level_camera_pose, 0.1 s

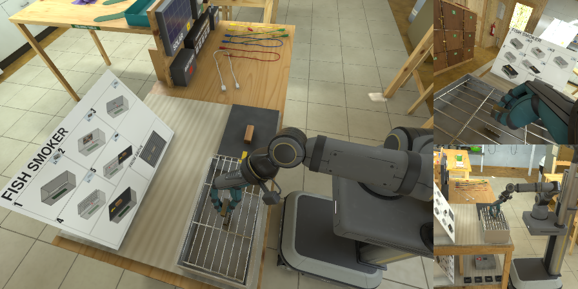R -14 512 185, -11 91 -39, -95 2 32, 7, tips 13 29 104, 20 48 105, 5 48 106. Base. Camera 655, -5 81 58, 100 6 0
R497628296489591461405502532007t500500500i500500500m500500500 B500500500

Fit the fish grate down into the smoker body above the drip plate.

R497629296486592463405498531000t502516494i499492497m500491495
